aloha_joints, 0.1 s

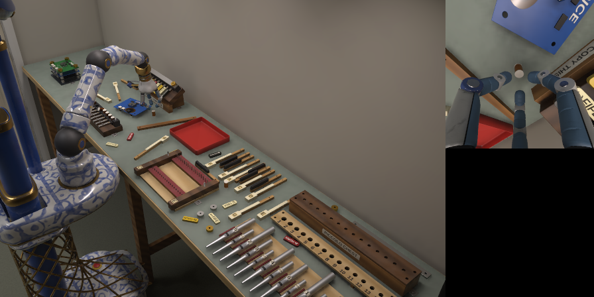R joints -34 45 -3 72 -2 57 20, 570 310 65, 12 1 -99, 97 23 12, 30, tips 0 -23 147, 20 11 147, -20 12 147. Torso joints 518. Base. Camera -316 -1487 1153, 49 66 -57, 80 -60 -2
[-0.601, 0.792, -0.050, 1.250, -0.030, 0.994, 0.351, 0.21, 0.000, -0.023, 0.147, 0.020, 0.011, 0.147, -0.020, 0.012, 0.147, 0.518, 0.000, 0.000, 0.000]

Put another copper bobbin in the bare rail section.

[-0.619, 0.835, -0.076, 1.254, -0.020, 0.954, 0.350, 0.21, 0.000, -0.023, 0.147, 0.020, 0.011, 0.147, -0.019, 0.011, 0.147, 0.518, 0.000, 0.000, 0.000]
